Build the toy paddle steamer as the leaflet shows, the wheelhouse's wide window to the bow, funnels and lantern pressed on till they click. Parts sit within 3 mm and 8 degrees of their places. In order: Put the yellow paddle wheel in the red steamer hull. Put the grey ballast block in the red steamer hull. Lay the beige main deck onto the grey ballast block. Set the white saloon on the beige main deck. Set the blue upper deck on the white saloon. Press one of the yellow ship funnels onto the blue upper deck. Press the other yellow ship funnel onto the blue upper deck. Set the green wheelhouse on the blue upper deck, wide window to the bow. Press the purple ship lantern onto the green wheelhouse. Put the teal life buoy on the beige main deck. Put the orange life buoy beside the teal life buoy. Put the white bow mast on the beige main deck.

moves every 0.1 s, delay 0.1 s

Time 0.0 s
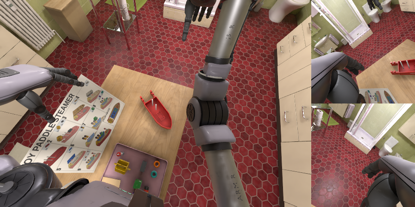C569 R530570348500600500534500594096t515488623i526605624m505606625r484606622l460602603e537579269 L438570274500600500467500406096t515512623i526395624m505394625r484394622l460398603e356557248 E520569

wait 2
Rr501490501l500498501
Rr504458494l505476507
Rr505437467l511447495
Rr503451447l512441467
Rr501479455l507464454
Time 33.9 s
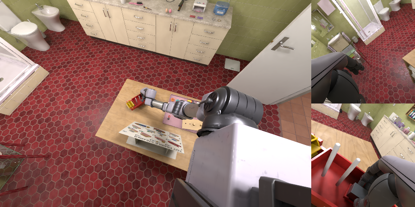C565 R476738378499600500443499582023t514528624i522566626m505566625r488543556l472540551e539649308 L458572174500600500593500465096t515512623i526395624m505394625r484394622l460398603e482559092 E431565

R500499500t500493500i501506500m500507500r500499505l500499504
R500495500r500499505l500499505
R502491499t501499500i500501500m500504500r500499505l500499505
R510483495500504500500m500502500r500499504l500499504
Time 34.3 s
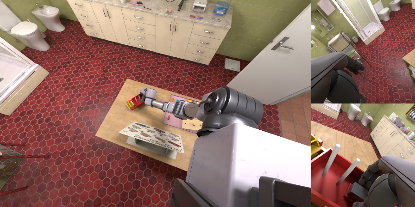C565 R476737378499600500443499582037t514521624i523572626m505573625r488542561l473538555e540649308 L458572174500600500593500465096t515512623i526395624m505394625r484394622l460398603e482559092 E431565

R520476489500508500500m500499500r500498504l500499503
R533477480500513500500m500497500
R544481473500517500500
R553488467500521500500m500499500
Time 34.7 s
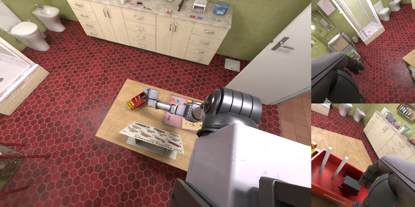C565 R486728372499600501455499589036t515522624i523572626m505572625r489540566l473537559e555651304 L458572174500600500593500465096t515512623i526395624m505394625r484394622l460398603e482559092 E431565

R557493466499523500500
R557496465499523500500
R557497465500523500500
R558497464500523499500
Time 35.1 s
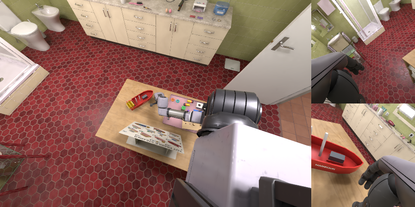C565 R509725358498600501485499599035t515522624i523572626m505572625r489540566l473537559e577650294 L458572174500600500593500465096t515512623i526395624m505394625r484394622l460398603e482559092 E431565

R559497464499523499500
R557497466499523500500
R557498466500523500500
R558501465500523499500
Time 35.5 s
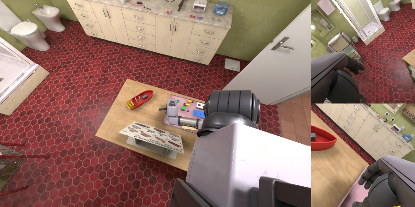C565 R533723343499600501519499598035t515522624i523572626m505572625r489540566l473537559e593644282 L458572174500600500593500465096t515512623i526395624m505394625r484394622l460398603e482559092 E431565

R558503465499523499500
R557505465499523500500
R557507466499523499500
R556507466500522499500
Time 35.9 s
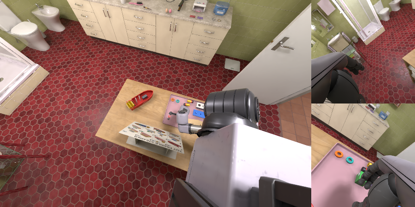C565 R557724329499600501550500587035t515522624i523572626m505572625r489540566l473537559e605636271 L458572174500600500593500465096t515512623i526395624m505394625r484394622l460398603e482559092 E431565

R556507466500522499500
R552509468499520500500
R543511474499518500500
R531511481500513500500
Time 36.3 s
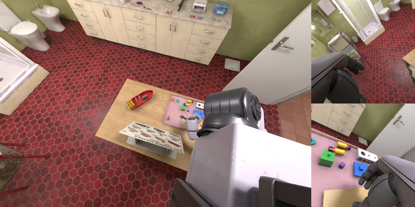C565 R573724313499600500573500568035t515522624i523572626m505572625r489540566l473537559e606625261 L452569172500600500594500465096t515512623i526395624m505394625r484394622l460398603e476556090 E431565

R519510488500508499500
R508506495
hold
R500500500
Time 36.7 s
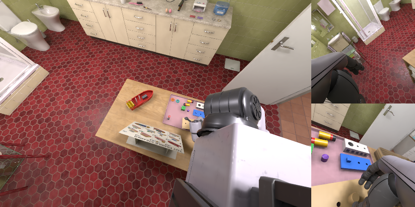C565 R586731311500600500580499560035t515522624i523572626m505572625r489540566l473537559e613627261 L458572174500600500593500465096t515512623i526395624m505394625r484394622l460398603e482559092 E431565

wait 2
R500503500
R499507500
R499513500500501501500
R499516500
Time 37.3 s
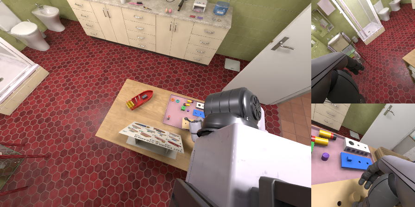C565 R586733311500600500580500560035t515522624i523572626m505572625r489540566l473537559e612628261 L458572174500600500593500465096t515512623i526395624m505394625r484394622l460398603e482559092 E431565

R500514500
R499510500
R500505500
hold
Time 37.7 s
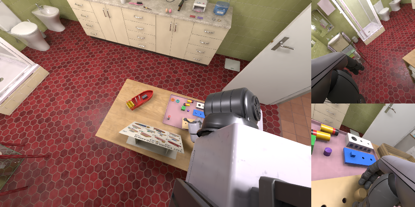C565 R586738311500600500580500559035t515522624i523572626m505572625r489540566l473537559e609631261 L458572174500600500593500465096t515512623i526395624m505394625r484394622l460398603e482559092 E431565

R500500500
hold
Rt500502500i500497500m500498500
Rt500505500i499494500m500495500
Ri499494500
Rt500505500i499494500m500495500
Rt500504500i499494500m500495500
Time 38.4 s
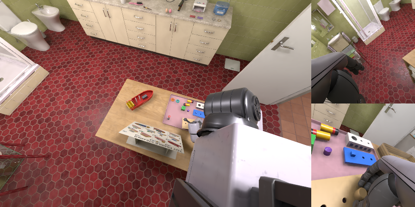C565 R586739311500600500580500559027t515526624i522567626m505568625r489540566l473537559e609631262 L458572174500600500593500465096t515512623i526395624m505394625r484394622l460398603e482559092 E431565

Rt500504500i499493500m500495500
Rt500504500i499493500m500495500
Rt499500500i500498499m500495500
Rm500495500
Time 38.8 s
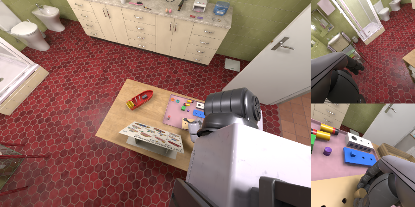C565 R586739311500600500580500559017t515529625i522561626m505562625r489540566l473537559e609631262 L458572174500600500593500465096t515512623i526395624m505394625r484394622l460398603e482559092 E431565

Rt501510498i499492498m500497499
Rt503525492i499486496m500492496r500501498l500501498
Rt503531488i499483494m500489493r500500497l500500497
R500500500r500500497
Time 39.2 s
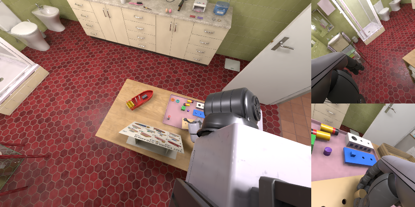C565 R586739311500600500580500559014t515529625i521558626m505559625r489540565l473538559e609631262 L458572174500600500593500465096t515512623i526395624m505394625r484394622l460398603e482559092 E431565

R499496500i499483494m500488494r500500497l500500498
R497491502499499500500r500500497l500500498
R491482506499498500500t504530488i498481493m500486494r500500497l500500498
R482474511500496500500t505534485i498479491m500484492r500501497l500500498
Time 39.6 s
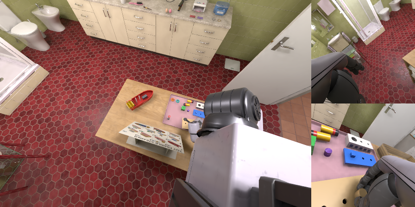C565 R586737311500600500580500560013t515531624i521559626m505560625r489540561l473538555e610630262 L458572174500600500593500465096t515512623i526395624m505394625r484394622l460398603e482559092 E431565

R472467516500494500500t504528489i499482493m500487494r500501497l500501498
R462462521500493500500t505532487i498481492m500485493l500501498
R456462525500492500500t506535484i498479491m500483492r500501498l500501498
R451465527500491500500t506539481i498477489m500482490
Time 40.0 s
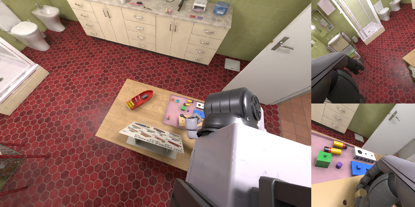C565 R575724317500600500575501566013t514531624i521558626m505560625r488541557l473538553e612629264 L458572174500600500593500465096t515512623i526395624m505394625r484394622l460398603e482559092 E431565

R449471529500490500500r500501499l500501499
R446477531501490500500r500501499
R444485532501489500500t507539481i498478490l500501499
R444492531500489500500
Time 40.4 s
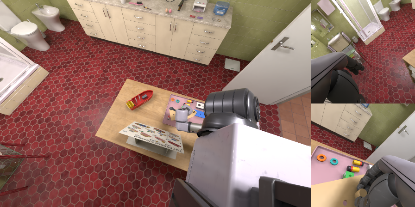C565 R548707327500600500566500576012t514531624i521558626m505559625r488542556l472539551e599632270 L452569172500600500594500465096t515512623i526395624m505394625r484394622l460398603e476556090 E431565

R443496532500489500500
R442498533500489500500t506533486i498482493m500485493
R441498534500489501500t506531487i499483493m500486493
R443498533501489501500t506534485i498480492m500485492
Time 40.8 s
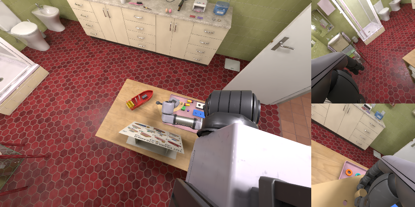C565 R524705340500600499552500585013t514531624i521558626m505559625r488543556l472540551e582643280 L452569172500600500594500465096t515512623i526395624m505394625r484394622l460398603e476556090 E431565

R443498532501489500500t506537482i498478490m500483491
R442498532500488500500t507539481i498477490m500482490
R442498532500489501500
R442500533501489501500
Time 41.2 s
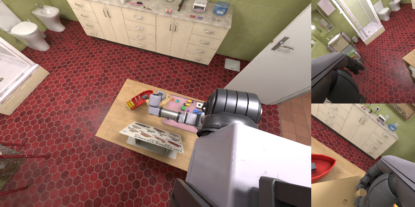C565 R506708356500600499538501592012t515531624i521558626m505559625r488543555l472540551e567653292 L458572174500600500593500465096t515512623i526395624m505394625r484394622l460398603e482559092 E431565

R444503531501489501500
R447506530500489501500
R455509525500491500500
R466512519501494500500
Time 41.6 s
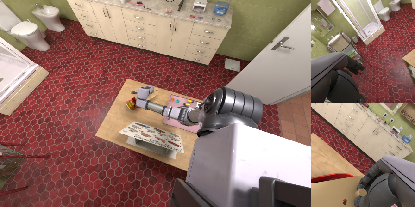C565 R482709370499600499523501597012t515531624i521558626m505559625r488543555l472540551e545652300 L458572174500600500593500465096t515512623i526395624m505394625r484394622l460398603e482559092 E431565

R479513511501496501500
R490510505
R497507501
Rt506536483i498478490m500484491
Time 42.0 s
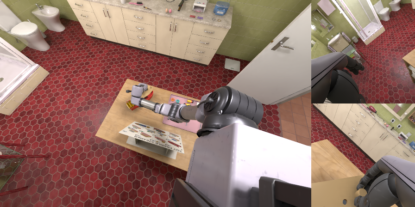C565 R472714376499600500517500599012t515531624i521558626m505559625r488543555l472540551e533650303 L458572174500600500593500465096t515512623i526395624m505394625r484394622l460398603e482559092 E431565

Rt505528489i499483493m500487494
hold
hold
R501501500502500502500
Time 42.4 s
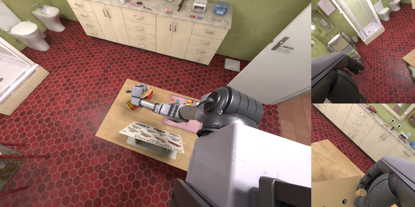C565 R472715376499600500517500599013t516531624i521558626m505559625r488543555l472540551e533650303 L458572174500600500593500465096t515512623i526395624m505394625r484394622l460398603e482559092 E431565

R502503500504500504500
R502505499503501503500
R500505500502501502500
R499504501
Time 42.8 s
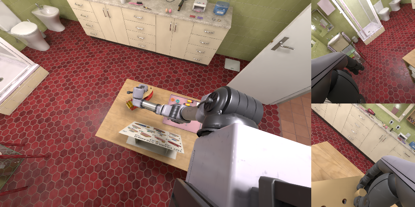C565 R466712373496600503517497599013t516531624i521558626m505559625r488543555l472540551e529647300 L452569172500600500594500465096t515512623i526395624m505394625r484394622l460398603e476556090 E431565

R501503500
hold
R500500500
hold
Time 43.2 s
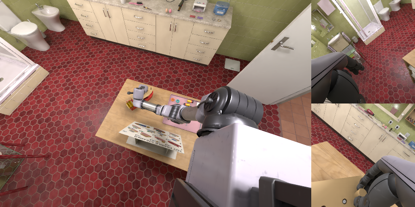C565 R472717376495600504518497598013t516531624i521558626m505559625r488543555l472540551e534650302 L458572174500600500593500465096t515512623i526395624m505394625r484394622l460398603e482559092 E431565

hold
R500503500
R500507500
R500513500500499500500
R500518500
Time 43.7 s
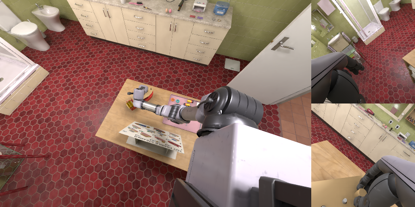C565 R472719376495600504517497598013t516531624i521558626m505559625r488543555l472540551e534650302 L458572174500600500593500465096t515512623i526395624m505394625r484394622l460398603e482559092 E431565

R500521500500499500500
R500521500500498500500t504532486i498480491m500486492
R500519500t504536484i498479491m500484492
R500516500t505539481i498477489m500483490
